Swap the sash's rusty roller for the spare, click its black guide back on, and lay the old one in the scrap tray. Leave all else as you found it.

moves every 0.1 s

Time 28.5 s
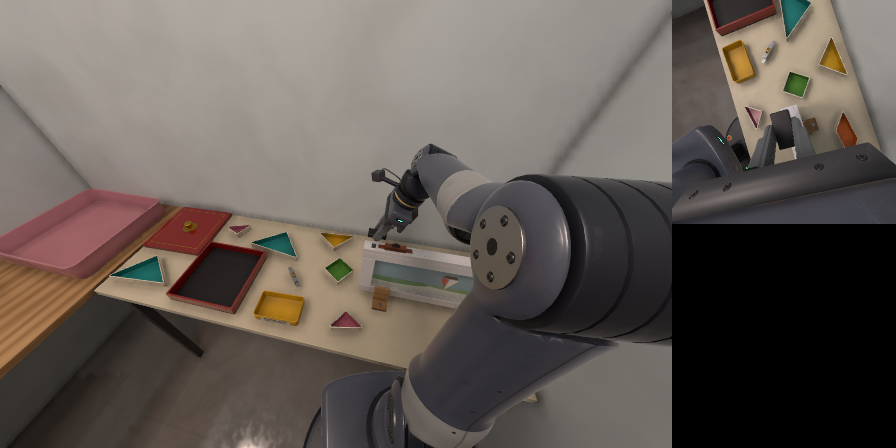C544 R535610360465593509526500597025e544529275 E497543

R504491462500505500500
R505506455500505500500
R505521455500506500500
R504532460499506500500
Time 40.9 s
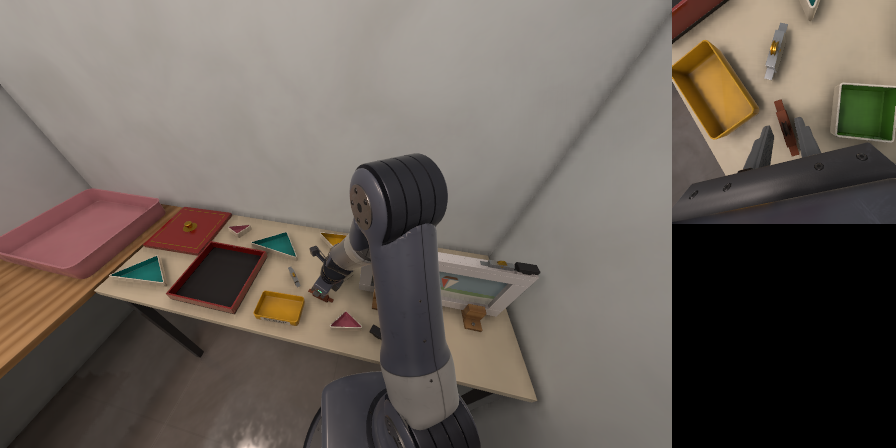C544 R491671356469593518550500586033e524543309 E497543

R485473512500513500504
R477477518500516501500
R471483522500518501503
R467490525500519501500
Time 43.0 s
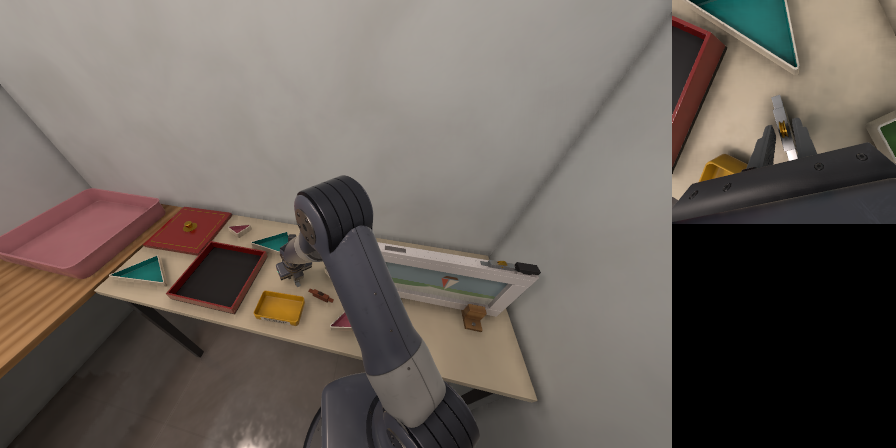C544 R467679375483593532588500547027e505555316 E497543

hold
hold
R501499500500500500473
hold
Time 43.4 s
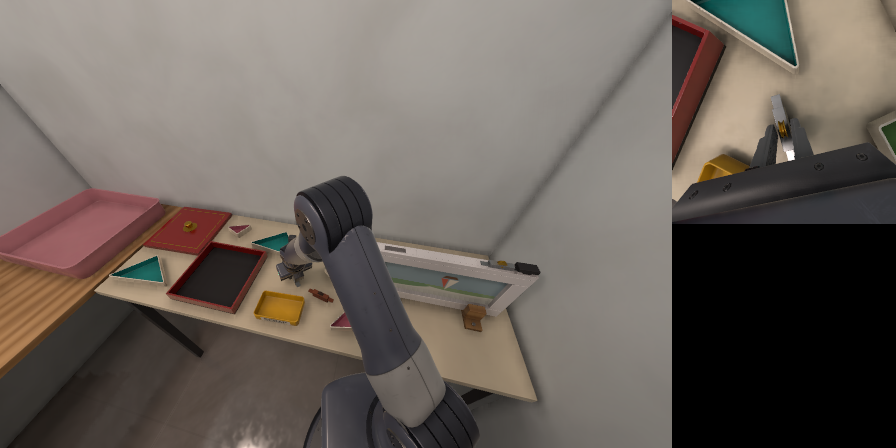C544 R467680375483593532588500547017e505555316 E497543

R501499499
hold
hold
hold
R501492500
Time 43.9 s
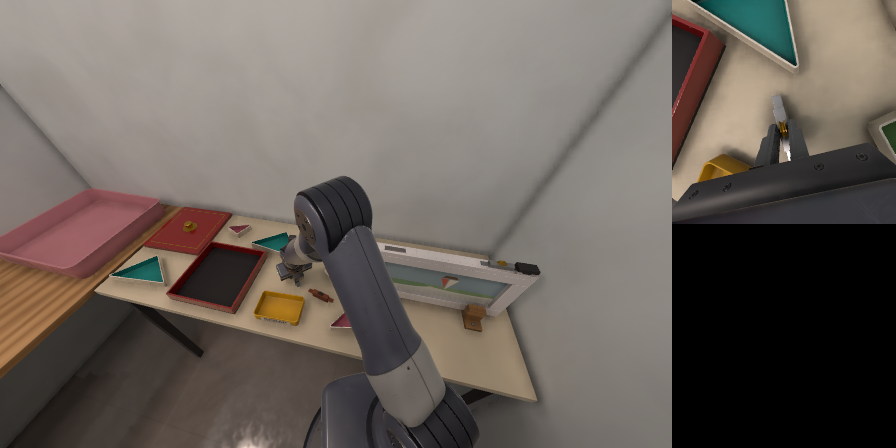C544 R467680375483593532588500547015e505555316 E497543

R501484500501499500500
R502471499501496500500
R504460498500493500500
R507451498500491500500
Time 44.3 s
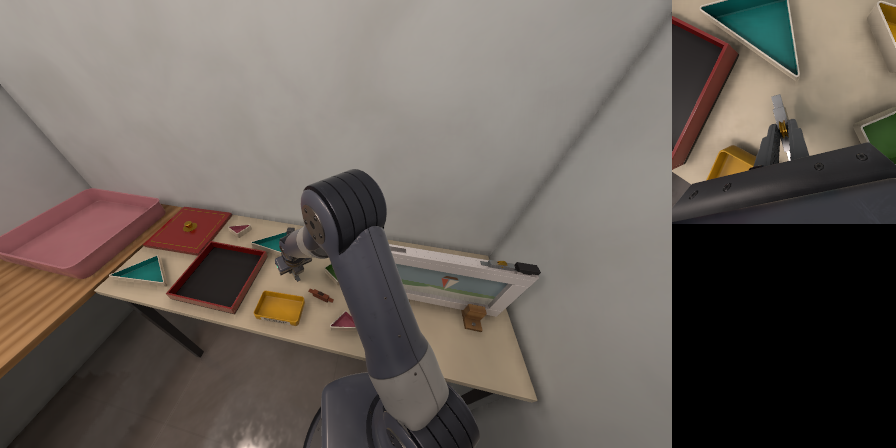C544 R468668375481593532586500552015e510549311 E497543

R510447498500490500500
R514448497500490500500
R518450497500490500500
R523452496500490500500
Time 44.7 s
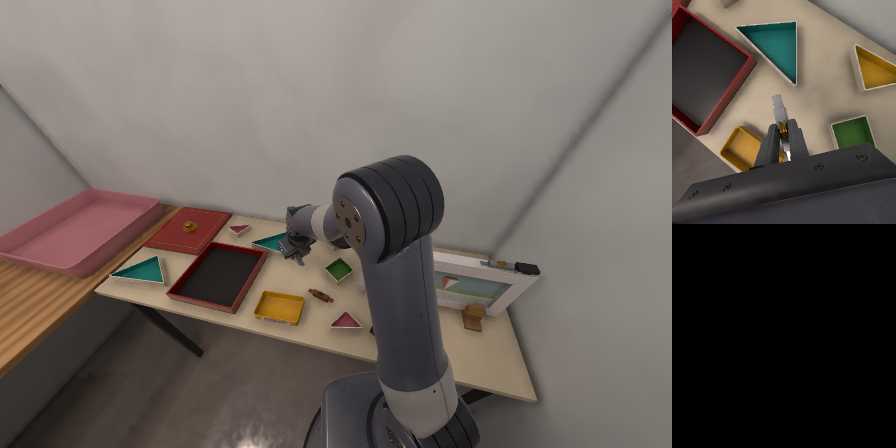C544 R472648374477593529578500563015e521539299 E497543

R527454495500490500500
R532457494500490500500
R537460494500489500500
R540465494500489500500
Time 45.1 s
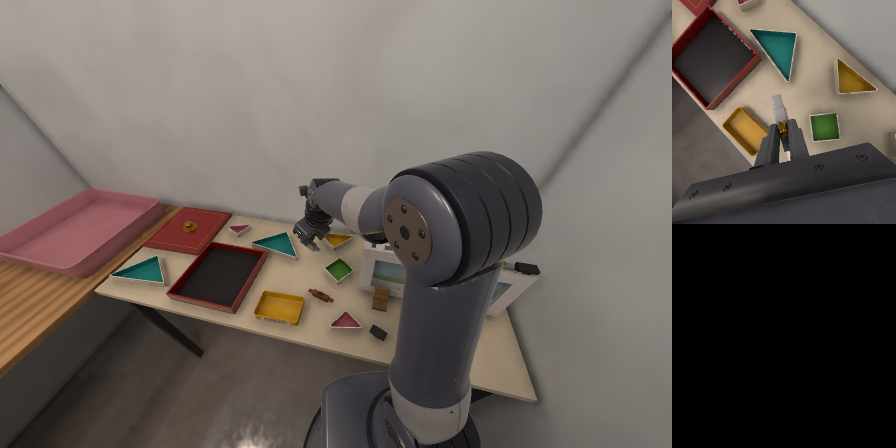C544 R487626371472593524565500576015e532532288 E497543

R542469493499490500500
R545473492499490500500
R549476492500490499500
R550482492500490499500
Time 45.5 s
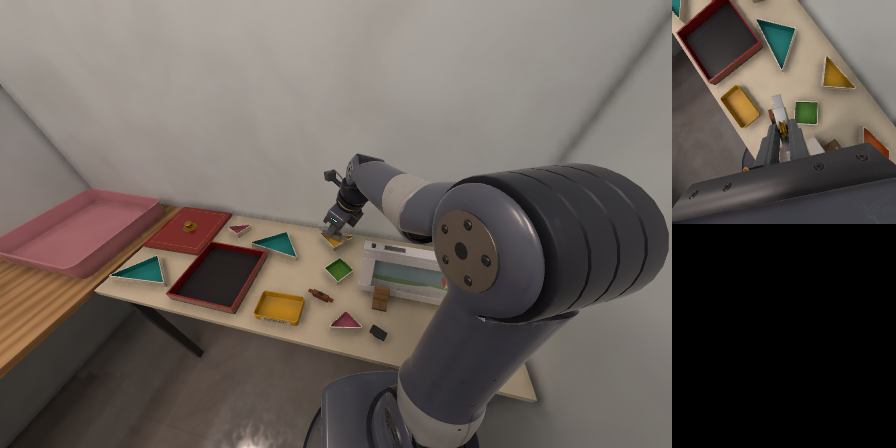C544 R504615368469593520554500584015e540530278 E497543

R551486492500490500500
R553489492500489500500
R553493491500490499500
R553499491500490499500
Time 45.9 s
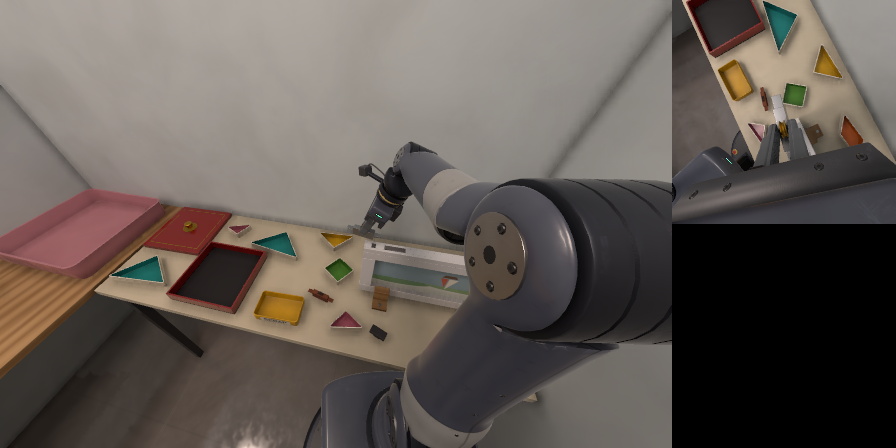C543 R529609363466593514538500592015e543529275 E497543

R552505492500490499500
R544512493500491499500
R534517494500493499500
R520519497499495499500
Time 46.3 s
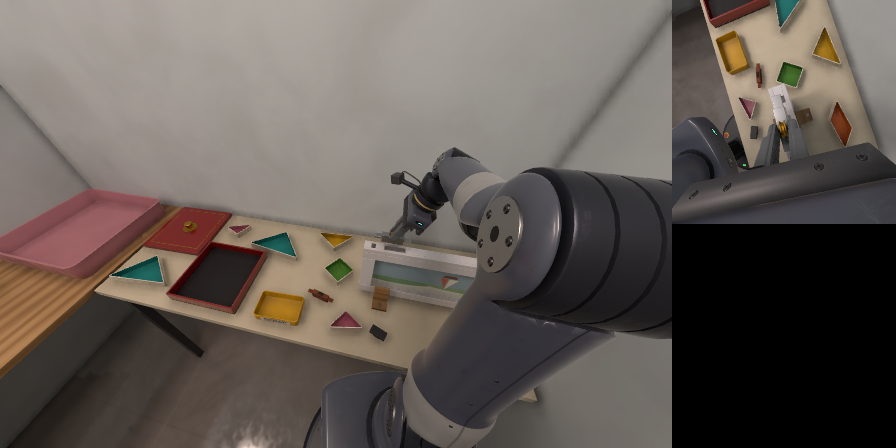C543 R548613360464593510525500597015e546530278 E497543

R508516499
R502509499
hold
hold
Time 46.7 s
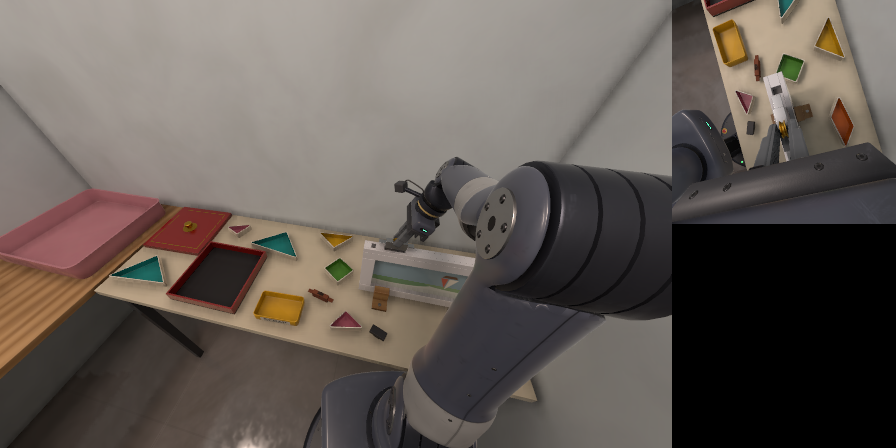C543 R549617360465593508523500597015e547530280 E497543

hold
R501502500
R501505500
R500506500500499500500
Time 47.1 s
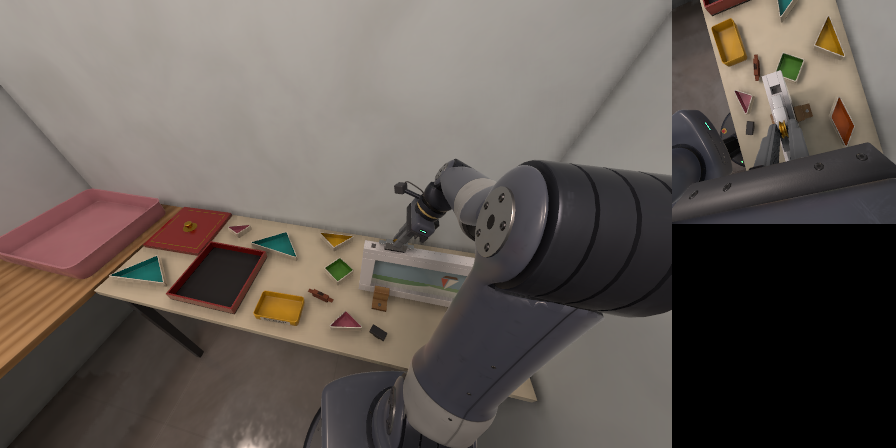C543 R550619360465593508523500597015e548530281 E497543

R500506500
R500507500
R501509500
R501508499
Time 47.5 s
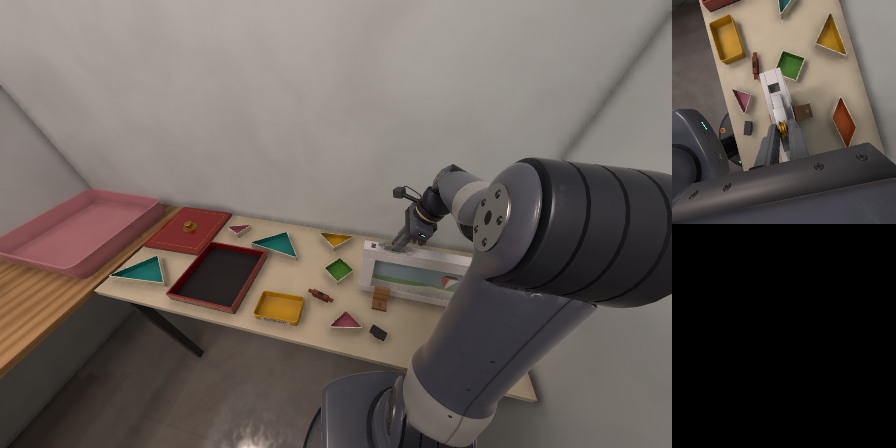C544 R550623360465593508523500597015e548531283 E497543

R500506499
hold
R500501500
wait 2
R500501500500500500510
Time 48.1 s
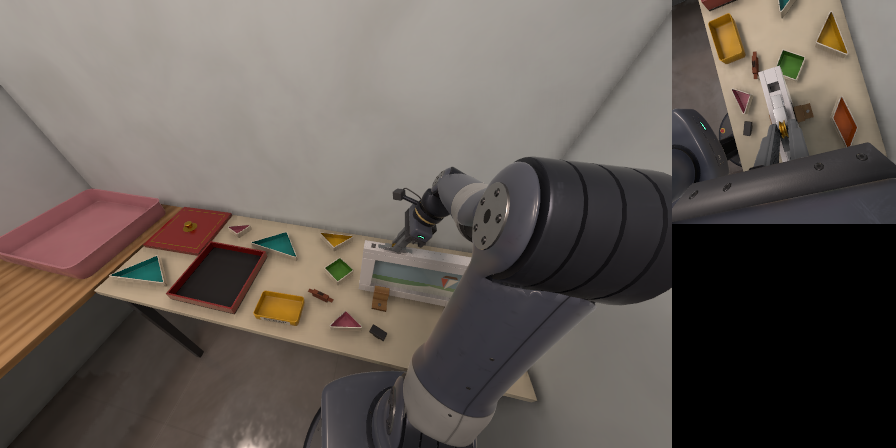C543 R550623360465593508523500597016e548531283 E497543

R500501500500500500509
hold
hold
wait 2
R501493499500500500504
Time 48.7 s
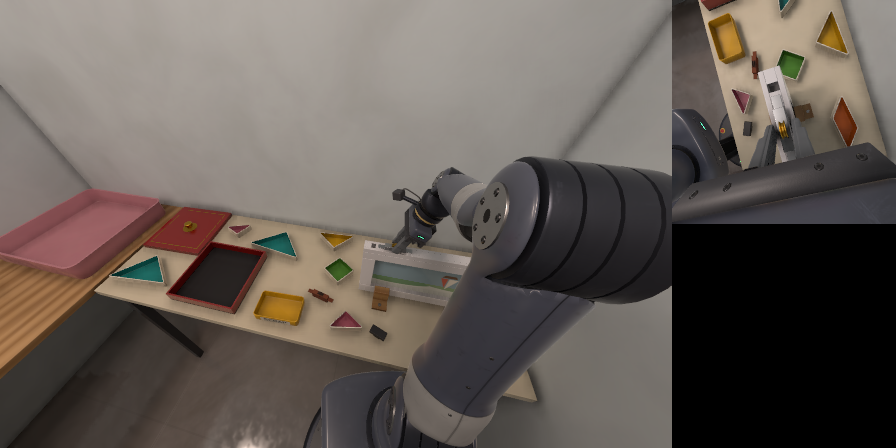C544 R550623360465593508523501597024e548531283 E497543

R500485499500501500511
R499475497500502500500
R498469492500502500505
R495471480501504500500
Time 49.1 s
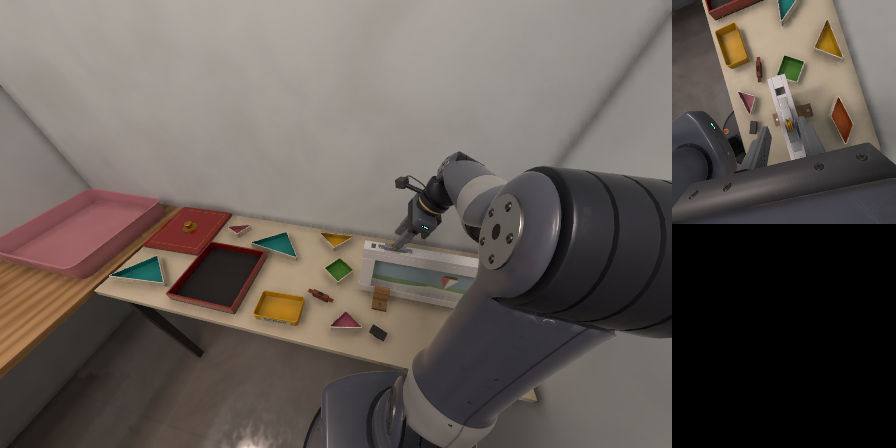C544 R549614358465593509525500597040e547530278 E497543

R491481468500505500505
R487497459500506500500
R487513456500507500504
R488527459500507500500
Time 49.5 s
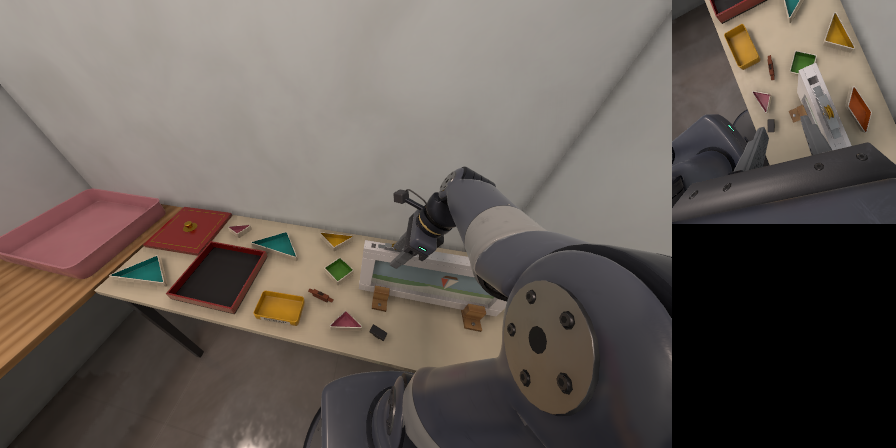C543 R543613340466593513535499594049e541528259 E497543

R490536465500506500500
R492543471499506500500
R494546477499507500500
R496549482500507500500
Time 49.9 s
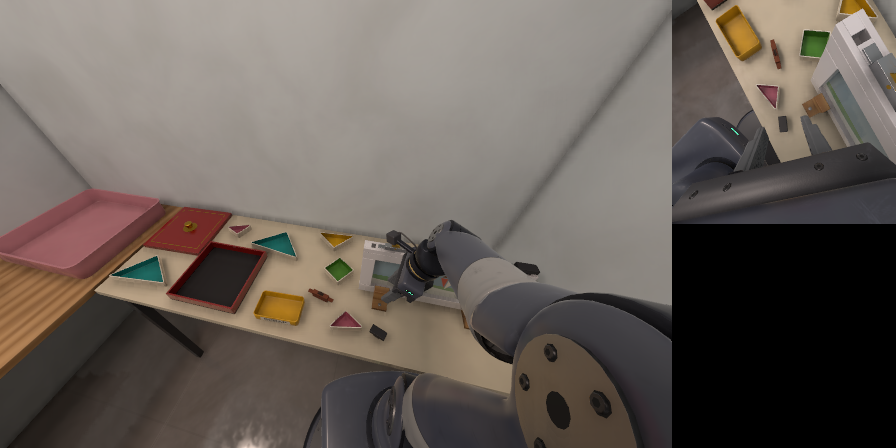C543 R540630329467593516543500590049e539529253 E497543

R497550486500506500500
R498551490500507500500
R499551493500507500500
R500548495500506500500
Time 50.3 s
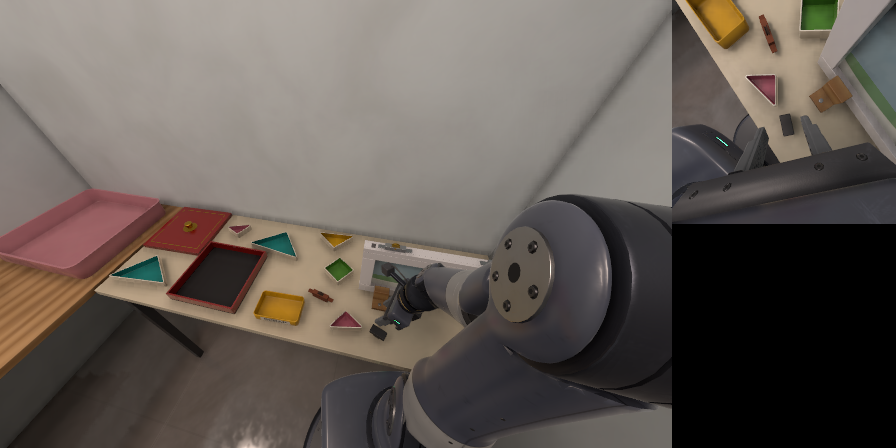C543 R538656324469593519553500585049e544528268 E497543

R500542497500505500500
R501530497500504499500
R502519498499503499500
R501508499
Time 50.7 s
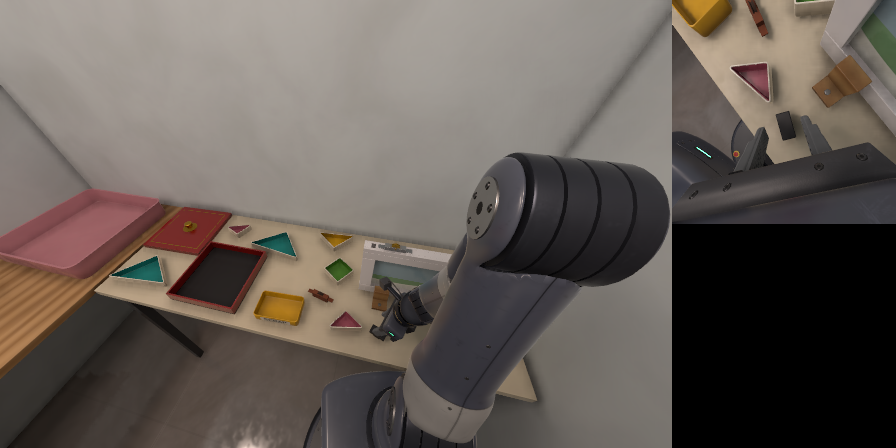C543 R539668324470593520558501582049e549532287 E497543

hold
R500500500
hold
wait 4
R499500500
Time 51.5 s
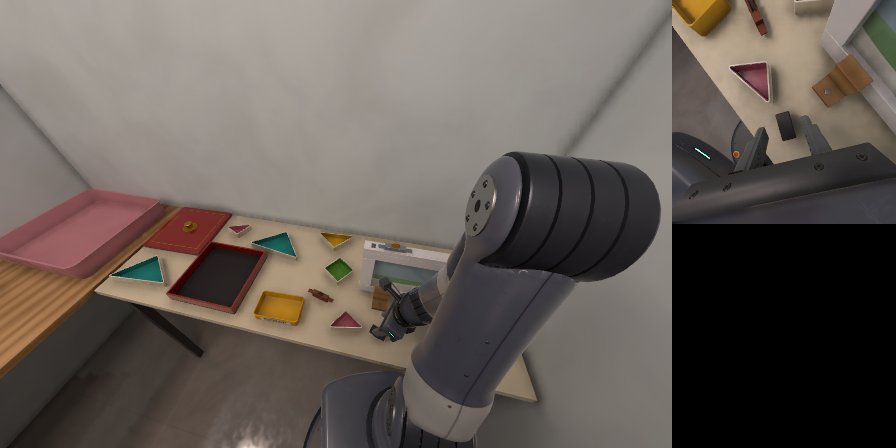C543 R539668324470593521557500582049e549532289 E497543

hold
R500500500
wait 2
R500505499
R500512499500500500494
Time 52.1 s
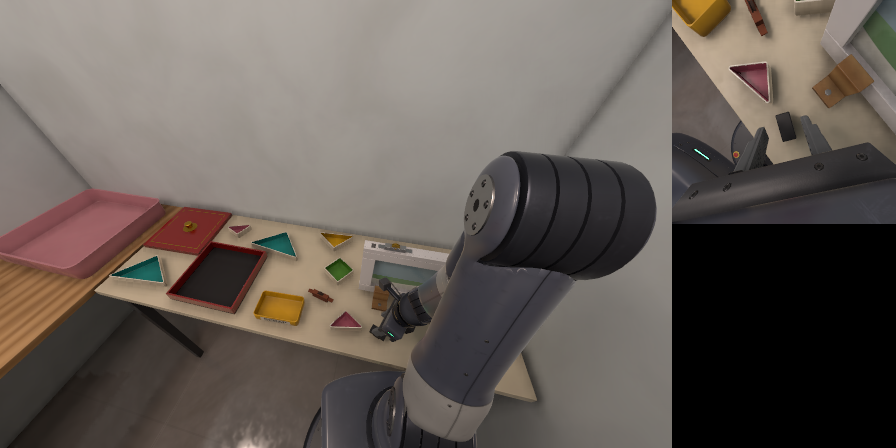C543 R538668324470593521558500582049e550533290 E497543

R500521498
R500527497500500500491
R501524497
R501515498
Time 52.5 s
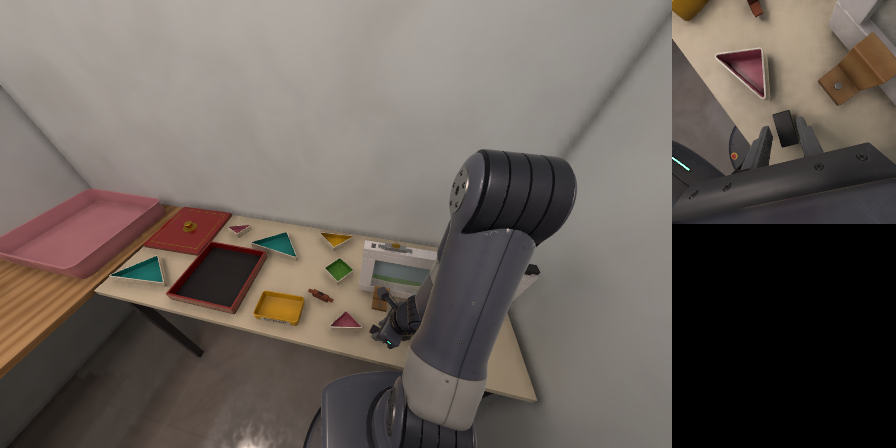C544 R538679323470593521558500582037e554540306 E497543

R500507499
hold
hold
R501499500500500500463
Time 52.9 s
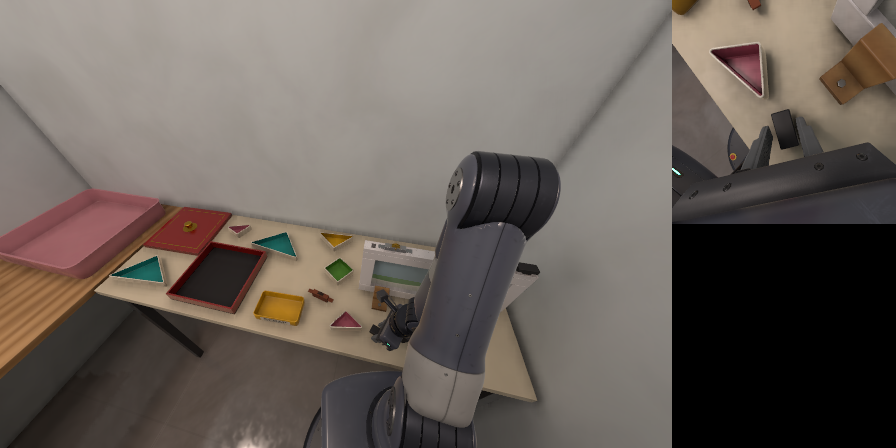C543 R538681323470593521558500582037e555542309 E497543

hold
hold
R500500500
hold
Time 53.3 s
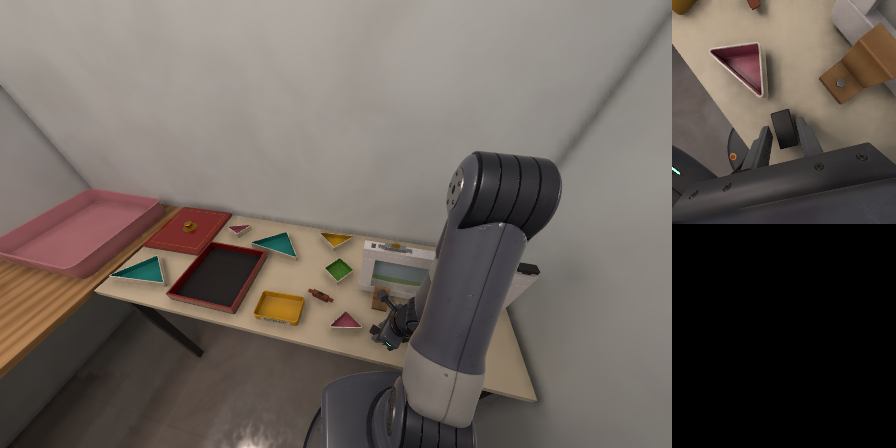C543 R538681323470593521558500582036e555542309 E497543

hold
hold
hold
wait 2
R500493500
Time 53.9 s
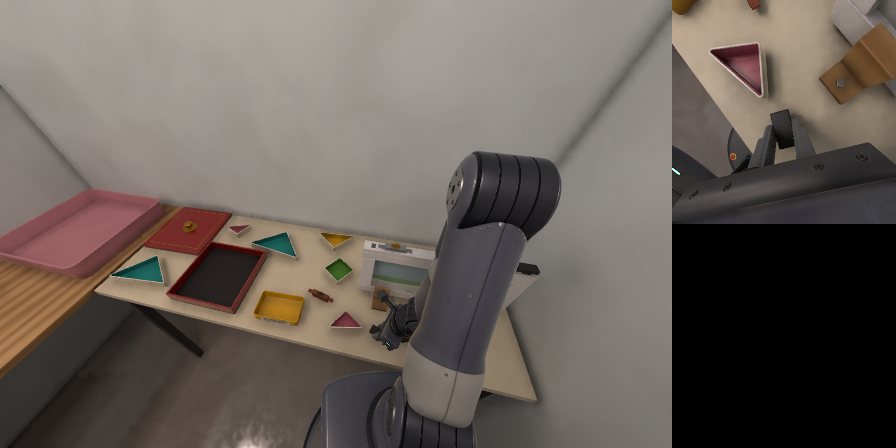C543 R538681323470593521558500582025e555542309 E497543

R500485500
R499475501501498500500
R499468502501497501500
R499460503501496501500
